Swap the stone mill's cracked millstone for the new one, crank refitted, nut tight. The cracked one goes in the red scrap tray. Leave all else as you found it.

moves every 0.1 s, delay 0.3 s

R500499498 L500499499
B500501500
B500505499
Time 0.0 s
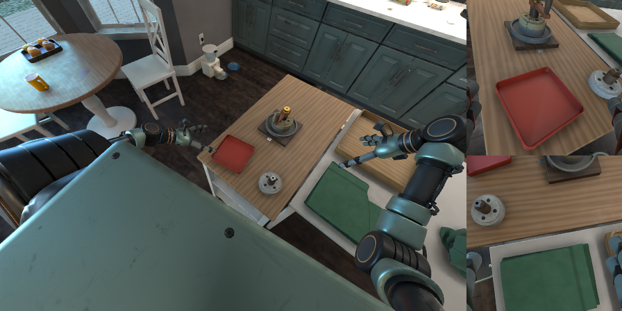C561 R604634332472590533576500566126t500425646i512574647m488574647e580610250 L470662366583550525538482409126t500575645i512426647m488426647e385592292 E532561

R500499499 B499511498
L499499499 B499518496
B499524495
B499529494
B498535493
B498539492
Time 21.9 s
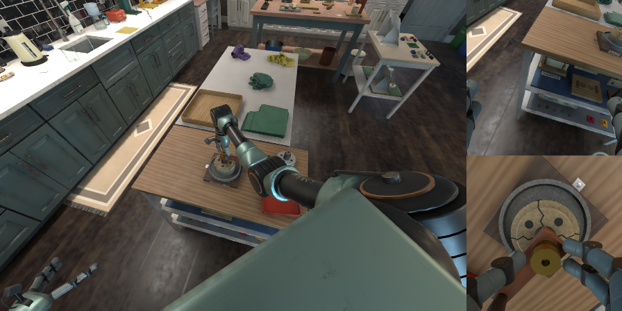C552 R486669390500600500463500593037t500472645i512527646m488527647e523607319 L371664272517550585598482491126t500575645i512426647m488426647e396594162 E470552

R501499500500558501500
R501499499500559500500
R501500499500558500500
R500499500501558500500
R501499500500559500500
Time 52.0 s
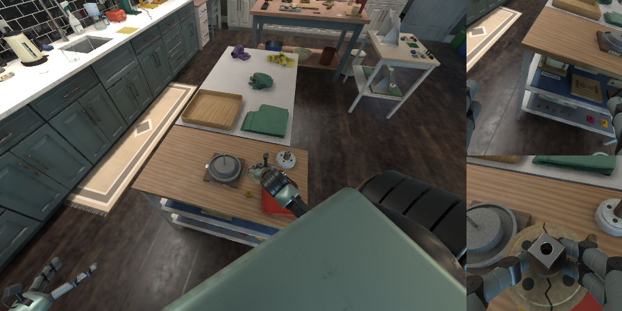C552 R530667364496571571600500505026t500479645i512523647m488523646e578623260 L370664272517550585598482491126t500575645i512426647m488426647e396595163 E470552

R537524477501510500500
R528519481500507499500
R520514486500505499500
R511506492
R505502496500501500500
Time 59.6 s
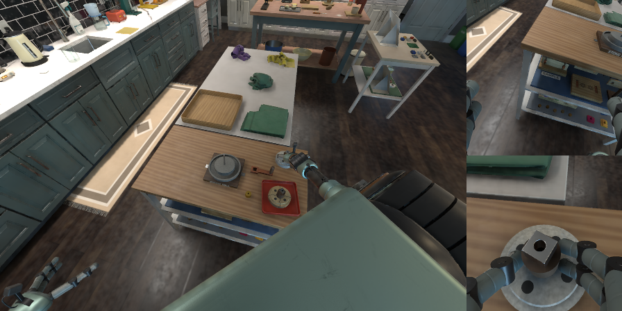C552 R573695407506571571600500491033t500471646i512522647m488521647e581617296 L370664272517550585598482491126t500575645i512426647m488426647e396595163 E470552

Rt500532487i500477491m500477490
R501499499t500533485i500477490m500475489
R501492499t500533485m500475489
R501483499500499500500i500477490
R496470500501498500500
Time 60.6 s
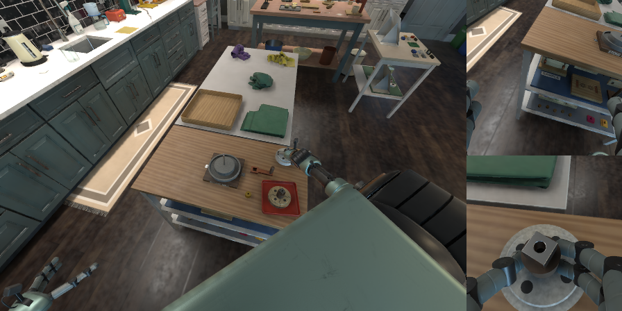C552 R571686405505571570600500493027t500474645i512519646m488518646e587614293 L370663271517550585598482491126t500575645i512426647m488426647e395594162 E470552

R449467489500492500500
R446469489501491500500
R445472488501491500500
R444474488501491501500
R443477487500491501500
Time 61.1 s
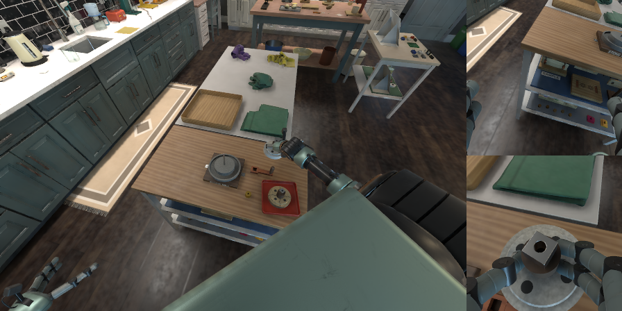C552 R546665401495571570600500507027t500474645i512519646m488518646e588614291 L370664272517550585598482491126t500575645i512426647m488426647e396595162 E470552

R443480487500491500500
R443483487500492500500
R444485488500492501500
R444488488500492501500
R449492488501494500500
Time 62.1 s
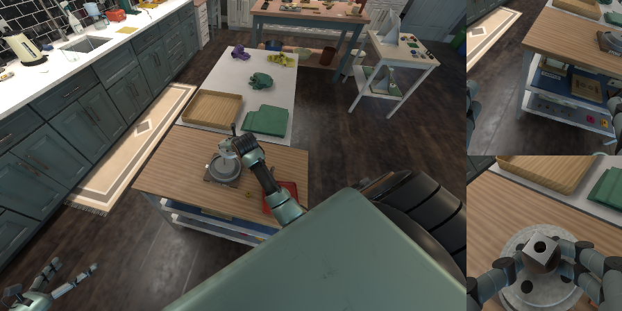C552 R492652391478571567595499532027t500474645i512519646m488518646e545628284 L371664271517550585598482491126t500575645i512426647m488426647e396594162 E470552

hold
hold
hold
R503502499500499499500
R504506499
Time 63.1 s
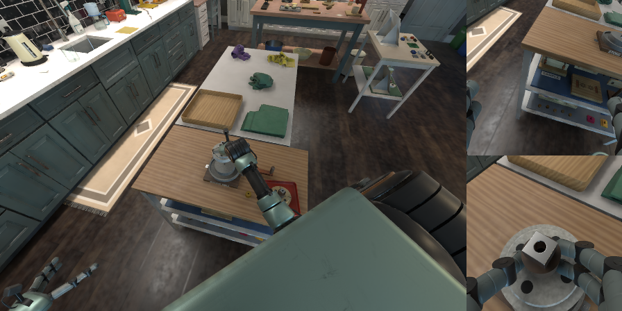C552 R487659390476571566593499536027t500474645i512519646m488518646e541629282 L371664271517550585598482491126t500575645i512426647m488426647e396594162 E470552

R501530498
R501527499
R501524499
R501516499
R501509498
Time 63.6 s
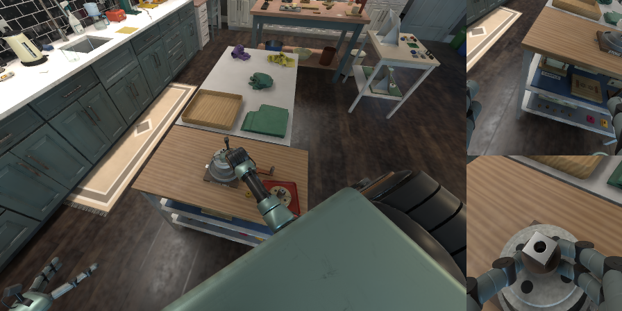C552 R487674390476571566593499536027t500474645i512519646m488518646e541629282 L371664271517550585598482491126t500575645i512426647m488426647e396594162 E470552

R501502498
hold
hold
R501499499t500517495i500487496m500487496
Rt500499500i500499500m500499500
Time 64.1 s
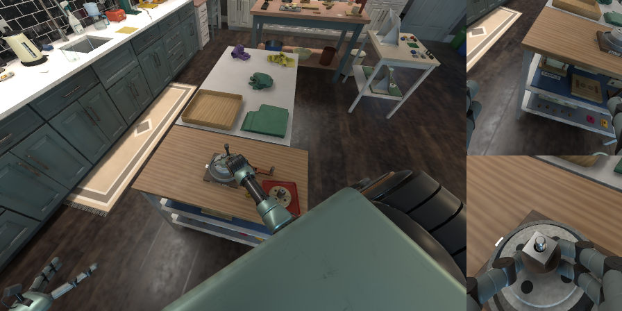C552 R487681390476571566593499536027t500474645i512519646m488518646e541629282 L371664271517550585598482491126t500575645i512426647m488426647e396594162 E470552

Rt500498500i500501500m500501500
Rt500498500i500502500m500502500
R501500499t500497500i500503500m500503500
Rt500492500i500511500m500512500
Rt500491501i500512500m500514500
Rt500495501m500510500
Rt500499500
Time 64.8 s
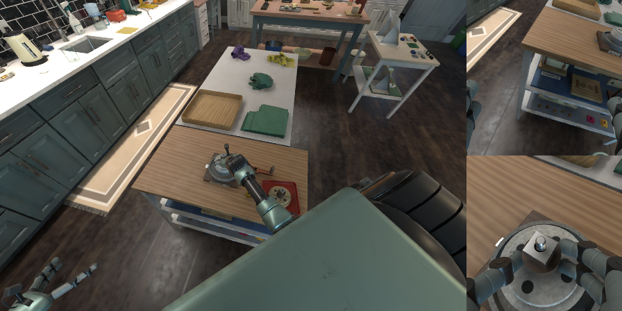C552 R487681390476571566593499536035t500470645i512523647m488522647e540629283 L371664272517550585598482491126t500575645i512426647m488426647e396595163 E470552

Rt500501500
R502494500
R502485500
R501476499
R501471499
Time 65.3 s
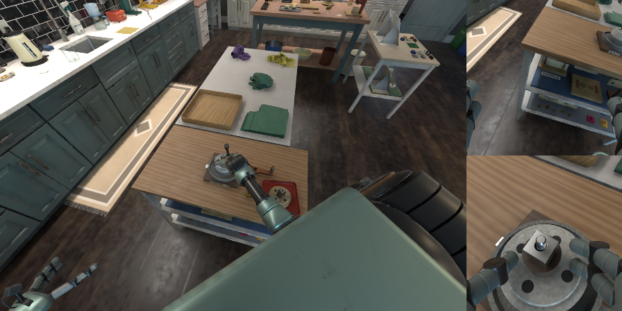C552 R487680390476571566593499536052t500465646i512534647m488534647e541629283 L371664272517550585598482491126t500575645i512426647m488426647e396595163 E470552

R504467500499498498500
R511465500497495493500
R525471501493490487500
R544484501489484481500
R556502502485478477500
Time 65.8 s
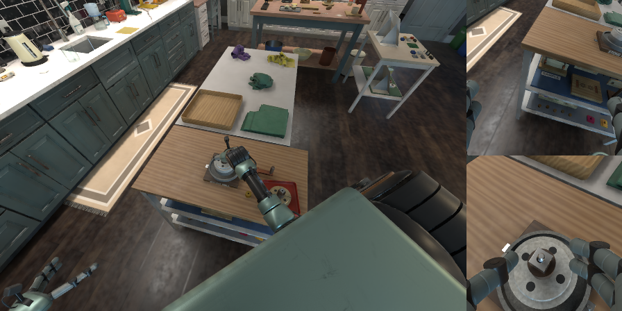C552 R488667390476572565593497538052t500465646i512534647m488534647e542629283 L371664272517550585598482491126t500575645i512426647m488426647e396595163 E470552

R558520502482473476500
R553534502480469480500
R546543502479467484500
R536546502481470489500
R528545501484475494500
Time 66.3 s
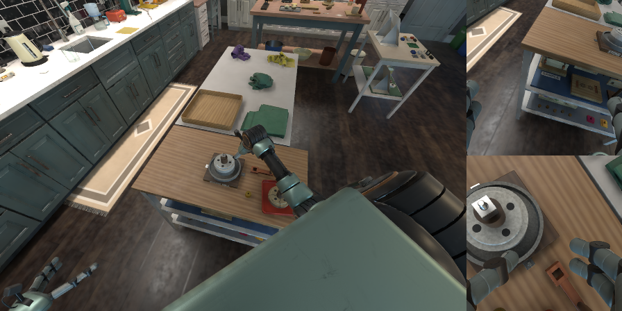C552 R511668390487592538568480571052t500465646i512534647m488534647e556624297 L370664272517550585598482491126t500575645i512426647m488426647e396595163 E470552

R519536500488482497500
R513527499493488499500
R507516499496494500500
R504507499
hold
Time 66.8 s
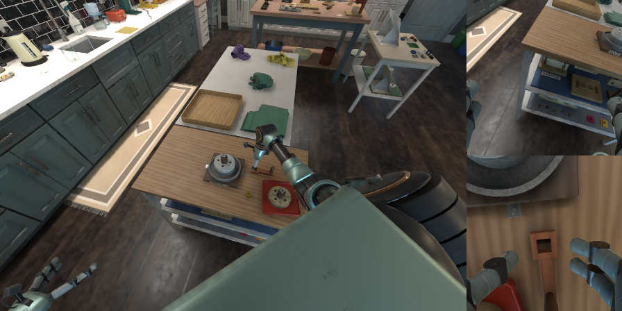C552 R527690390491599505528498596052t500465646i512534647m488534647e557617311 L371664272517550585598482491126t500575645i512426647m488426647e396595162 E470552

hold
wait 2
R501507499
R502516498
R501521499
R501521499
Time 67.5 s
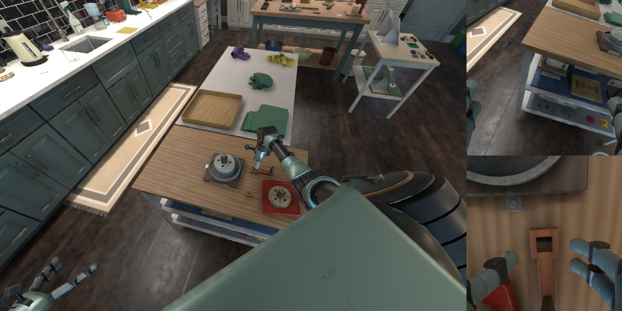C552 R528693390491600502525500597052t500465646i512534647m488534647e555615314 L371664272517550585598482491126t500575645i512426647m488426647e396595162 E470552

R501516499
R501511499
hold
R501501499
hold
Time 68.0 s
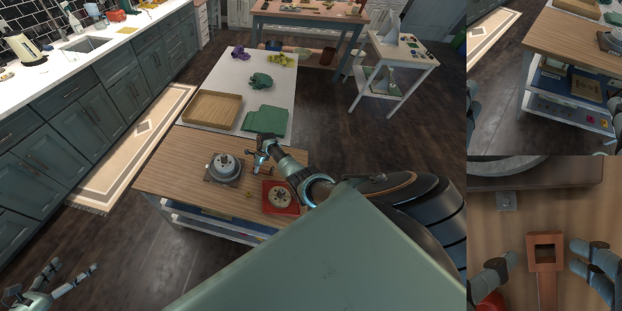C552 R528702389490600502525501597052t500465646i512534647m488534647e551614316 L371664272517550585598482491126t500575645i512426647m488426647e396595162 E470552

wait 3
R500499500
hold
R500499500
hold
hold
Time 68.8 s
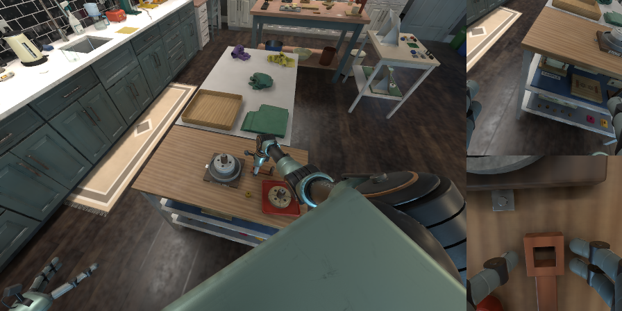C552 R528704389491600502525500597052t500465646i512534647m488534647e550614317 L371664272517550585598482491126t500575645i512426647m488426647e396595162 E470552

Rt500509500i500492500m500491500
Rt500512500i500488500m500488500
Rt500512500i500488500m500488500
Rt500508500i500492500
Rt500512496i500492498m500491497
Rt500524489i500483493m500482493
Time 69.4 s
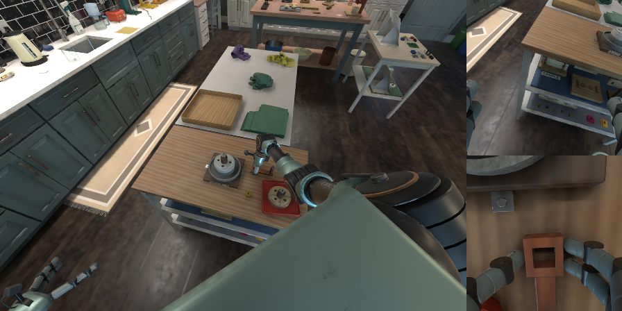C552 R528704390491600502525500597036t500473646i512526647m488526647e550614317 L371664272517550585598482491126t500575645i512426647m488426647e396595162 E470552

Rt500533483i500475490m500474489
hold
R501495499t500532484i500473490m500472489
R501488499
R499479499500499499500
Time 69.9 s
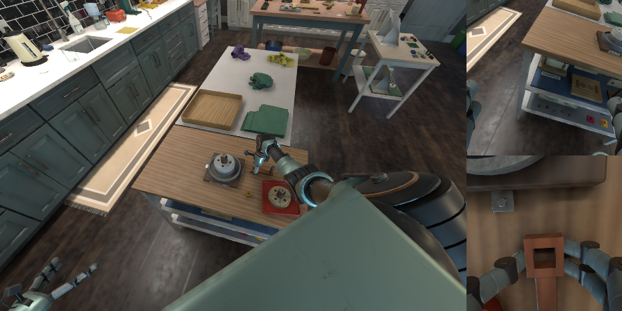C552 R528704390491600502525500597031t500476645i512525646m488524647e550614317 L371664272517550585598482491126t500575645i512426647m488426647e396595162 E470552

R496471500
R488463500
R479457500
R469454500500500499500
R464454500
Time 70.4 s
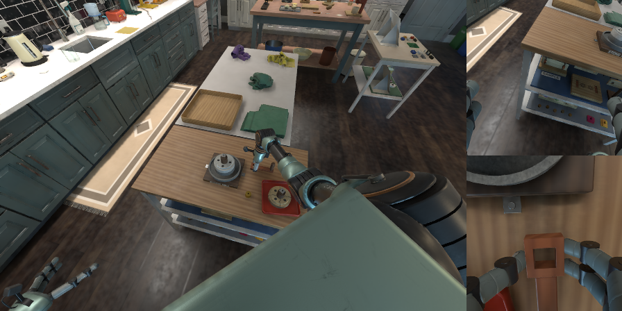C552 R527695390491600502524500597031t500476645i512524646m488524647e553615315 L371664272517550585598482491126t500575645i512426647m488426647e396595162 E470552

R459457500499500499500
R457461500
R455466500499499499500
R456472500
R461480500
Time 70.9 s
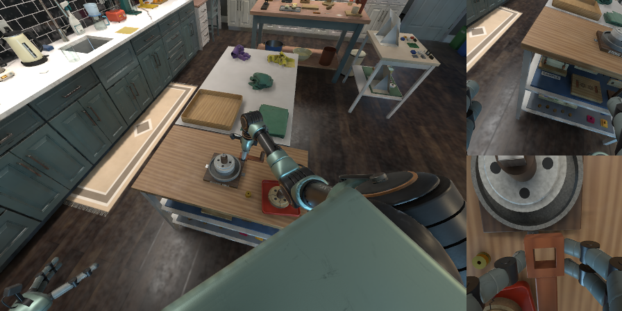C552 R509672390493600502524500597031t500476645i512524646m488524647e546615315 L371664272517550585598482491126t500575645i512426647m488426647e396595163 E470552

R468490500500500499500
R479500500
R488508499
R497513499
R501514499
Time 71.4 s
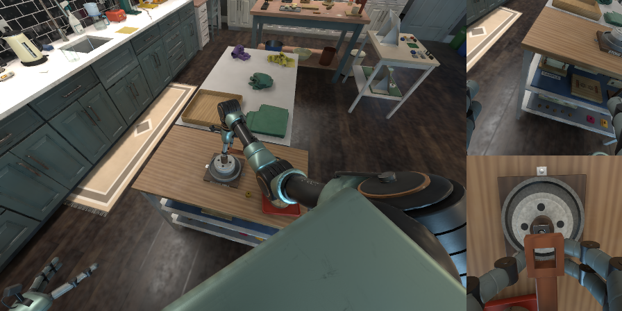C552 R488662390495600501524500597031t500476645i512524646m488524647e527609319 L371664272517550585598482491126t500575645i512426647m488426647e396594162 E470552

R502510500
hold
hold
R501499499
hold
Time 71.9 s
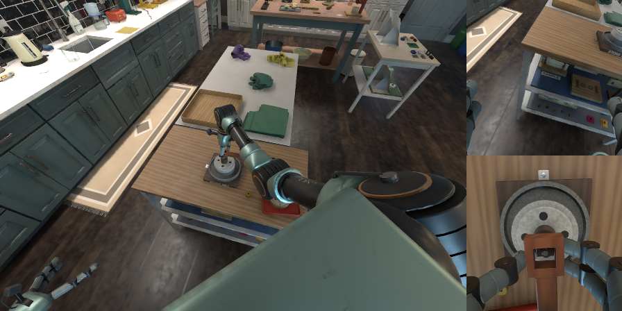C552 R487668390495600501524500597031t500476645i512524646m488524647e526609318 L371664271517550585598482491126t500575645i512426647m488426647e396594162 E470552

hold
R501501499501499500500
R500504500502498500500
R500505500502498500500
R500505499
R501506499
R501508499
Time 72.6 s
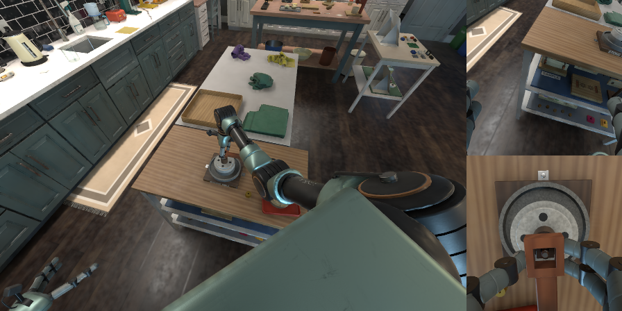C552 R487669390495600503522499597031t500476645i512524646m488524647e526610318 L371664272517550585598482491126t500575645i512426647m488426647e396594162 E470552

R501508500
R500507500
hold
R501501499
hold
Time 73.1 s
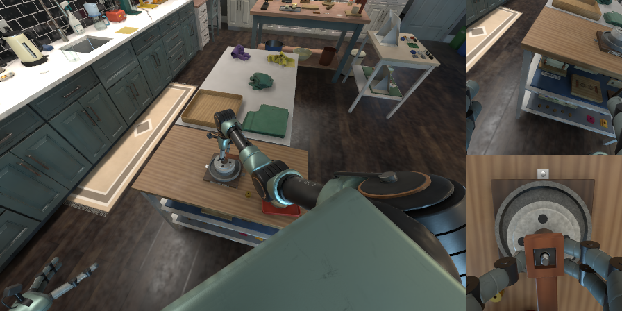C552 R487673390495600503522498598031t500476645i512525646m488524647e526610317 L371664272517550585598482491126t500575645i512426647m488426647e396595162 E470552

hold
Rt500517495i500486496m500485496
Rt500500501i500499500m500499500
Rt500499500i500501500m500501500
Rt500498500i500503500m500503500
Rt500497499i500503500m500503500
Rt500493500i500507500m500507500
Rt500493500
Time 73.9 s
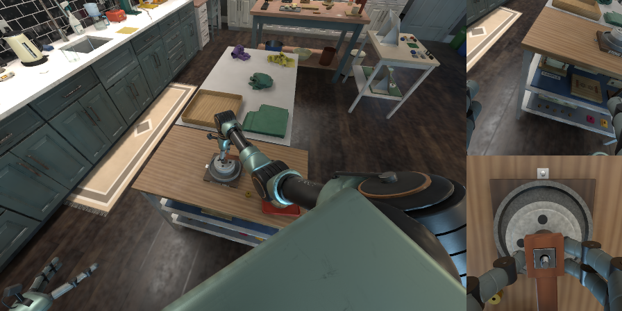C552 R487674391495600504522498598035t500474645i512527647m488526647e526610318 L371664272517550585598482491126t500575645i512426647m488426647e396595163 E470552

Ri500504500m500504500
hold
hold
R501494500
R501485500
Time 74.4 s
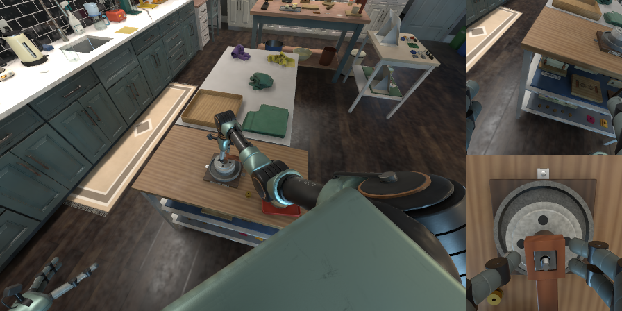C552 R487674390495600503522498598049t500467645i512533647m488533647e526610317 L371664272517550585598482491126t500575645i512426647m488426647e396594162 E470552

R502476498502494500500
R505470495504484500500
R511474488508472500500
R518486479511461499500
R523498472513452498500
R523506472513449496500
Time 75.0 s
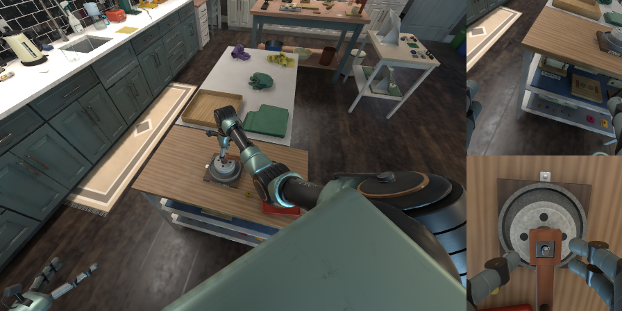C552 R487665390494600506511495599049t500466645i512533647m488533647e528612315 L371664271517550585598482491126t500575645i512426647m488426647e396594162 E470552

R522512474513448493500
R519515477512448491500
R518516479511448489500
R518516480510447487500
R517516480507448486500
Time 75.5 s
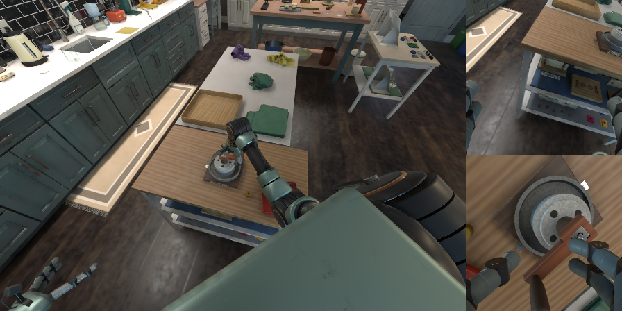C552 R497664378488597521435477572049t500466645i512533647m488533647e542624298 L371664272517550585598482491126t500575645i512426647m488426647e396595163 E470552

R517517480504448486500
R516518481502448486500
R516519482500448485500
R516521482498447485500
R516523482495446487500
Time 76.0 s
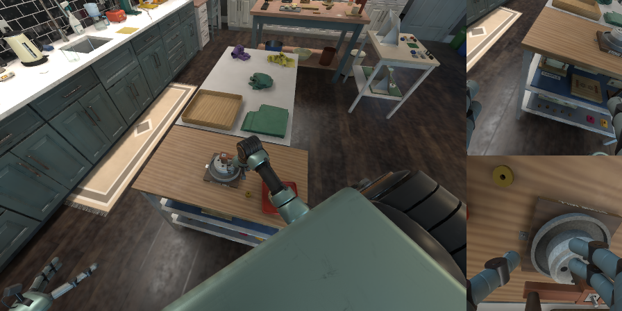C552 R505673367488596524401491486049t500466645i512533647m488533647e553628286 L371664272517550585598482491126t500575645i512426647m488426647e396595163 E470552

R516525482493448489500
R515526483492453491500
R512524487493462493500
R507520492494471495500
R504514496496482498500
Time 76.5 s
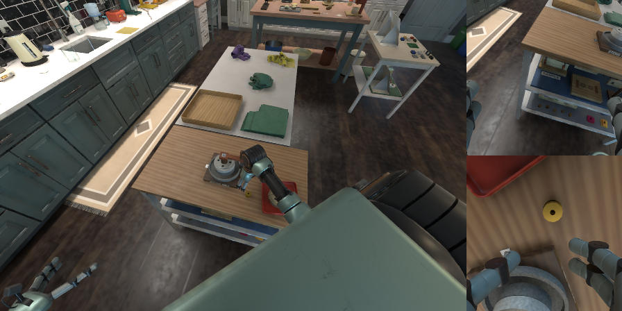C552 R514686357495600508461506408049t500466645i512533647m488533647e556628283 L370664272517550585598482491126t500575645i512426647m488426647e396595163 E470552

hold
hold
R501499499501500500500
R501499499
R500499499500500500500
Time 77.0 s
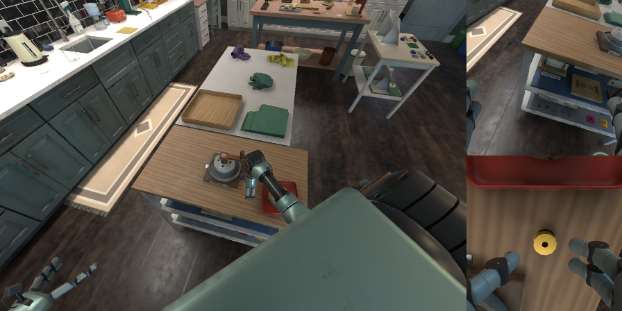C552 R517694354500600499497499400049t500466645i512533647m488533647e555628284 L371664272517550585598482491126t500575645i512426647m488426647e396595163 E470552

R500503500t500504501i500495500m500494500
R501510500
R501516500t500505500i500495500
R501520499t500504499i500497499m500497499
R501518499t500509498i500493499m500493499
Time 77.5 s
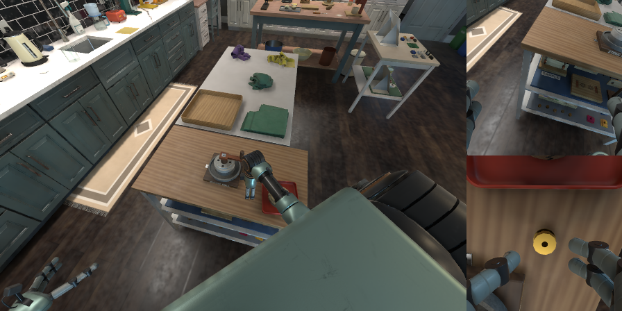C552 R517694354500600500497500400048t500467645i512532647m488532647e555628284 L370664272517550585598482491126t500575645i512426647m488426647e396595163 E470552

R502513500t500501500i500499500m500499500
R502507500m500501500
hold
hold
Rt500499500
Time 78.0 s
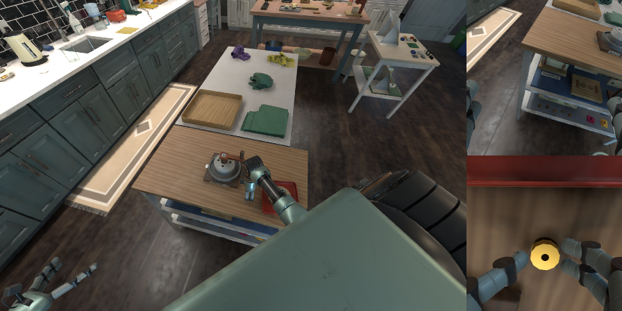C552 R517703354500600500497500400032t500476645i512525646m488524646e553628285 L370664272517550585598482491126t500575645i512426647m488426647e396595163 E470552

hold
Rt500508500i500492500m500492500
Rt500512500i500488500m500488500
Rt500512500i500488500m500488500
Rt500503499i500498499m500498499
Rt500514493i500490495m500491495
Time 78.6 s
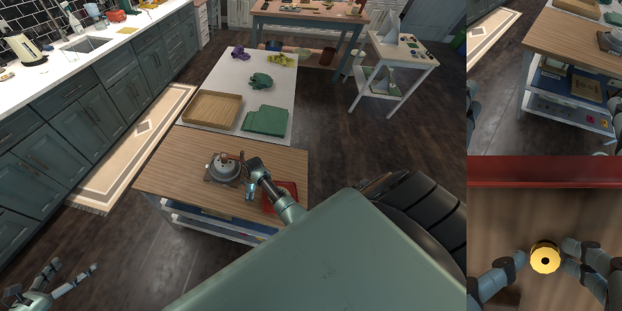C552 R517704354500600500497500400030t500476645i512523647m488523647e553628285 L370664272517550585598482491126t500575645i512426647m488426647e396595163 E470552

Rt500525486i500481491m500482491
R500495500t500530484i500477490m500477490
R500487500502500500500t500530484i500475489m500476490
R499478502506499502500t500529485m500475490
R495469505513497505500
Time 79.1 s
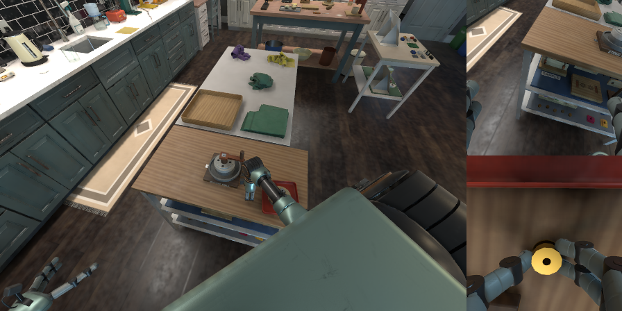C552 R517704354500600500497500400020t500482644i512519646m488519646e553628285 L370664272517550585598482491126t500575645i512426647m488426647e396595163 E470552

R490459509521496509500
R485451511527494511500
R481447516529493510500
R477448521525492507500
R474454528514492502500
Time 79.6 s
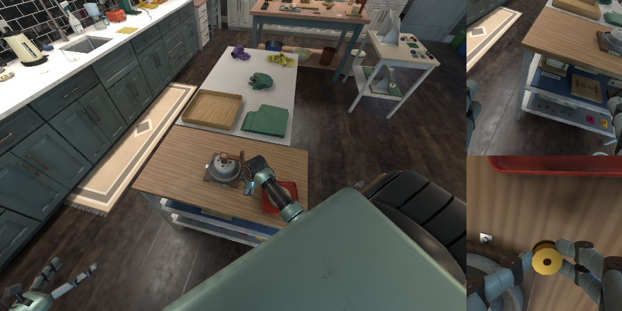C552 R513689357491597522500522402019t500482644i512519646m488519646e558629277 L371664272517550585598482491126t500575645i512426647m488426647e396595163 E470552

R470459537501492497500
R471468542490493492500
R473476542482494490500
R475481538479495489500
R479486532480495490500
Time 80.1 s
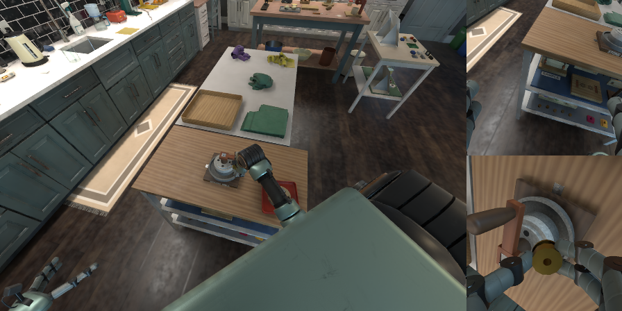C552 R499664372482588543512546412019t500482644i512519646m488519646e553629278 L370664272517550585598482491126t500575645i512426647m488426647e396595163 E470552

R482492526483496492500
R486500520486497494500
R491506513489498495500
R496512507493499497500
R500514502496499498500
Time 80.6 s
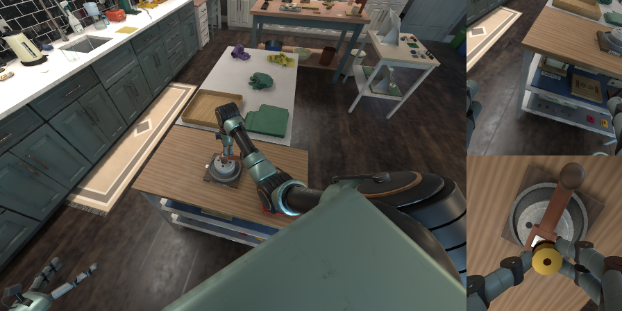C552 R488659388496599510525511404019t500482644i512519646m488519646e530616311 L371664271517550585598482491126t500575645i512426647m488426647e396594162 E470552

R502510500
R502504499
hold
R501499499
hold
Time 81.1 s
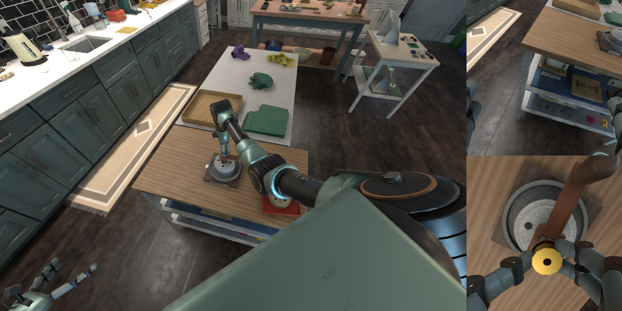C552 R486664391500600500527500404019t500482644i512519646m488519646e523606320 L371664271517550585598482491126t500575645i512426647m488426647e396594162 E470552

R501500500
R501502500
R501503500
R501503500
R501504500
R501504500
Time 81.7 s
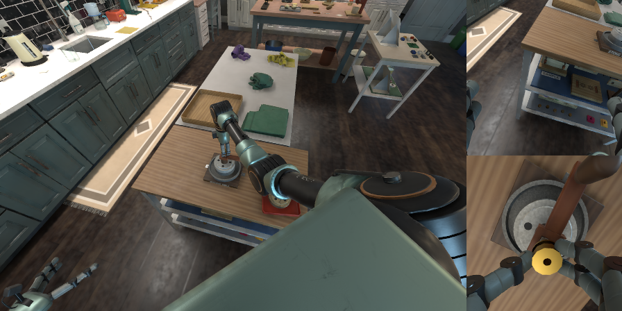C552 R486665391500600500527500404019t500482644i512519646m488519646e523606320 L371664271517550585598482491126t500575645i512426647m488426647e396594162 E470552

R501505500
R501504500
R501504499
hold
hold
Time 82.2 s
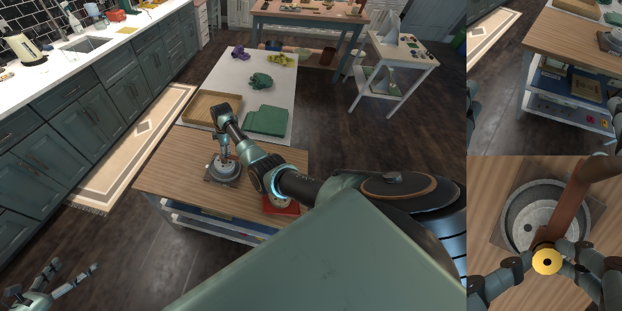C552 R486668391500600500527500404019t500482644i512519646m488519646e523606321 L371664272517550585598482491126t500575645i512426647m488426647e396594162 E470552

R501501499500524500500t500527487i500476490
R500501498500547500500t500524489i500478491m500477491
R500501498500557500500t500523489i500479491m500479491
R500501498501559500500t500522490i500480492m500480492
R500501498501560500500i500481493m500481493
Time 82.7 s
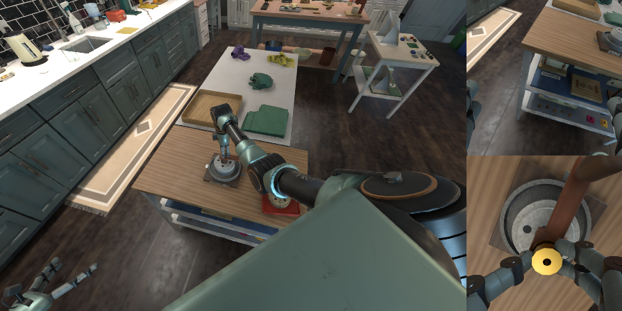C552 R486668392500600500516500401019t500482644i512519646m488519646e523606321 L371664272517550585598482491126t500575645i512426647m488426647e396595163 E470552

R500501499500559501500t500521490i500482493m500482493
R500501499500560501500
R500501499500559500500t500521491
R500501499500559500500
R500501499500558500500i500483494m500484494
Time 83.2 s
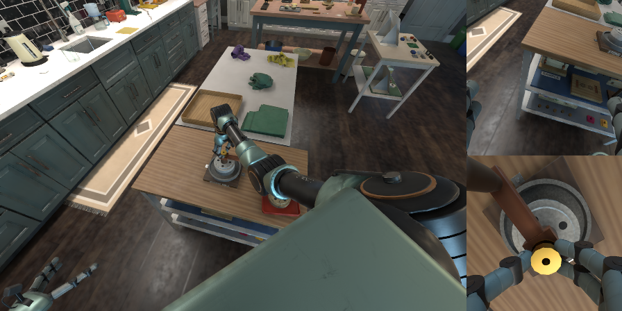C552 R486668391500600500423500436020t500481645i512518646m488518646e523606321 L370664272517550585598482491126t500575645i512426647m488426647e396595163 E470552

R500501499500559500500
R500501499500559500500
R500501499500560500500
R500501500500559501500
R500501500500560501500
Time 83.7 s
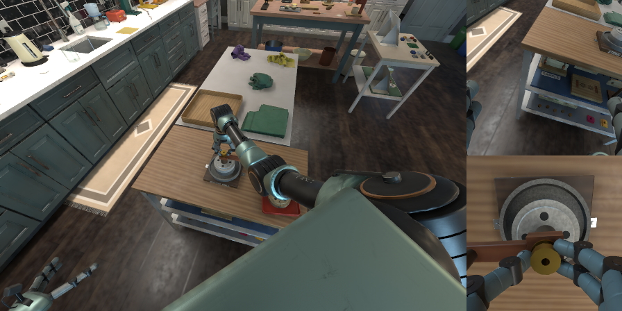C552 R486668391500600500406500533020t500481645i512518646m488518646e523607320 L370664272517550585598482491126t500575645i512426647m488426647e396595163 E470552

R500501500500559500500
R500501500500560500500
R500501500500559500500
R500501500500560500500
R500501500500559500500
